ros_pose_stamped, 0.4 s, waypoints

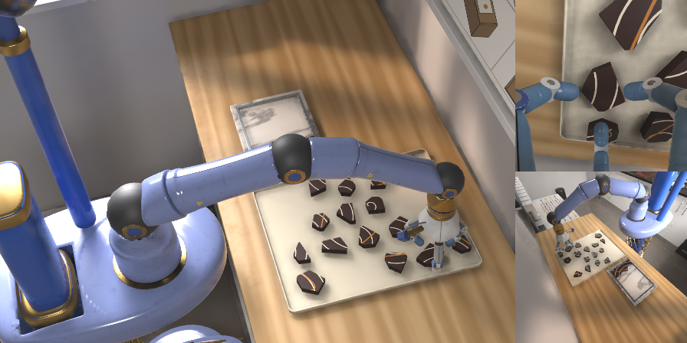R 672 -128 875, 0 0 -100, 36 93 0, 54, tips 0 -35 136, 31 17 136, -31 18 136. Base. Camera 118 -1040 2428, 12 63 -77, 96 -28 -8
pose: {position: {x: 0.6720, y: -0.1279, z: 0.8753}, orientation: {x: -0.185, y: -0.983, z: 0.000, w: 0.000}}
gripper: {position: 0.0542}
thumb: {thumb_x: 0.0000, thumb_y: -0.0346, thumb_z: 0.1361}
index: {index_x: 0.0306, index_y: 0.0175, index_z: 0.1363}
middle: {middle_x: -0.0306, middle_y: 0.0178, middle_z: 0.1361}
base: {forward: 0.0000, left: 0.0000, turn_left: 0.000}

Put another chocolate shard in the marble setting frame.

pose: {position: {x: 0.6721, y: -0.1276, z: 0.8577}, orientation: {x: -0.189, y: -0.982, z: 0.000, w: -0.002}}
gripper: {position: 0.0547}
thumb: {thumb_x: 0.0000, thumb_y: -0.0350, thumb_z: 0.1363}
index: {index_x: 0.0309, index_y: 0.0175, index_z: 0.1365}
middle: {middle_x: -0.0309, middle_y: 0.0179, middle_z: 0.1363}
base: {forward: 0.0001, left: -0.0001, turn_left: 0.000}
